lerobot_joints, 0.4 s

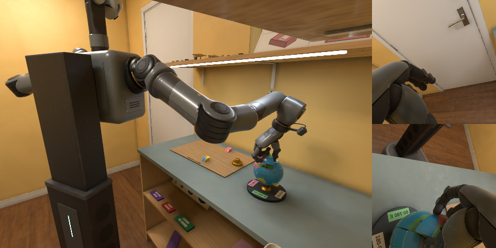R joints -31 57 37 97 89 -99 -127, 281 -614 164, 29 -20 -94, -21 94 -27, 14, tips 14 32 124, 27 81 109, 6 44 74, -14 68 121. L joints -30 75 55 131 84 -82 23, 417 443 437, 0 -1 -100, -100 -1 0, 96, tips 17 13 122, 29 -106 123, 6 -107 125, -18 -107 121. Torso joints 780. Base. Camera -484 -598 495, 88 41 -25, 42 -91 -1
{"right_j1.pos": -30.8, "right_j2.pos": 56.8, "right_j3.pos": 36.5, "right_j4.pos": 97.4, "right_j5.pos": 89.1, "right_j6.pos": -98.5, "right_j7.pos": -126.9, "right_grip.pos": 15, "right_thumb_x.pos": 14.5, "right_thumb_y.pos": 31.6, "right_thumb_z.pos": 124.5, "right_index_x.pos": 27.1, "right_index_y.pos": 81.3, "right_index_z.pos": 109.4, "right_middle_x.pos": 5.6, "right_middle_y.pos": 43.6, "right_middle_z.pos": 74.0, "right_ring_x.pos": -14.4, "right_ring_y.pos": 67.8, "right_ring_z.pos": 121.1, "left_j1.pos": -30.2, "left_j2.pos": 74.6, "left_j3.pos": 54.9, "left_j4.pos": 131.3, "left_j5.pos": 84.1, "left_j6.pos": -82.5, "left_j7.pos": 22.9, "left_grip.pos": 100, "left_thumb_x.pos": 16.9, "left_thumb_y.pos": 12.7, "left_thumb_z.pos": 122.0, "left_index_x.pos": 29.1, "left_index_y.pos": -106.0, "left_index_z.pos": 123.5, "left_middle_x.pos": 5.6, "left_middle_y.pos": -106.9, "left_middle_z.pos": 124.6, "left_ring_x.pos": -18.0, "left_ring_y.pos": -107.0, "left_ring_z.pos": 121.0, "t1.pos": 779.5, "forward.pos": 0.0, "left.pos": 0.0, "turn_left.pos": 0.0}

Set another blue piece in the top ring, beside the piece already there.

{"right_j1.pos": -30.7, "right_j2.pos": 56.8, "right_j3.pos": 36.2, "right_j4.pos": 97.2, "right_j5.pos": 88.9, "right_j6.pos": -98.3, "right_j7.pos": -127.0, "right_grip.pos": 12, "right_thumb_x.pos": 17.4, "right_thumb_y.pos": 33.6, "right_thumb_z.pos": 124.5, "right_index_x.pos": 27.0, "right_index_y.pos": 79.1, "right_index_z.pos": 109.4, "right_middle_x.pos": 5.6, "right_middle_y.pos": 43.6, "right_middle_z.pos": 74.1, "right_ring_x.pos": -14.5, "right_ring_y.pos": 67.7, "right_ring_z.pos": 121.1, "left_j1.pos": -30.2, "left_j2.pos": 74.7, "left_j3.pos": 54.9, "left_j4.pos": 131.3, "left_j5.pos": 84.1, "left_j6.pos": -82.5, "left_j7.pos": 22.9, "left_grip.pos": 100, "left_thumb_x.pos": 16.9, "left_thumb_y.pos": 12.7, "left_thumb_z.pos": 122.0, "left_index_x.pos": 29.1, "left_index_y.pos": -106.0, "left_index_z.pos": 123.5, "left_middle_x.pos": 5.6, "left_middle_y.pos": -106.9, "left_middle_z.pos": 124.6, "left_ring_x.pos": -18.0, "left_ring_y.pos": -107.0, "left_ring_z.pos": 121.0, "t1.pos": 779.5, "forward.pos": 0.0, "left.pos": 0.0, "turn_left.pos": 0.0}
